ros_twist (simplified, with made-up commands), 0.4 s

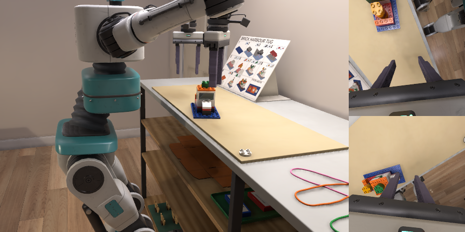R 368 -184 1006, 0 0 -100, -66 -75 -1, 45. L 386 152 991, 0 0 -100, -96 28 0, 70. Base. Camera -67 -1140 1204, 28 91 -29, 96 -29 1

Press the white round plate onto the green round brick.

right_twist: {linear: {x: -0.030, y: -0.261, z: -0.056}, angular: {x: -0.01, y: -0.01, z: -1.08}}
right_gripper: {position: 0.045}
left_twist: {linear: {x: 0.000, y: 0.000, z: 0.000}, angular: {x: 0.00, y: 0.00, z: 0.00}}
left_gripper: {position: 0.070}
cmd_vel: {linear: {x: 0.000, y: 0.000}, angular: {z: 0.000}}
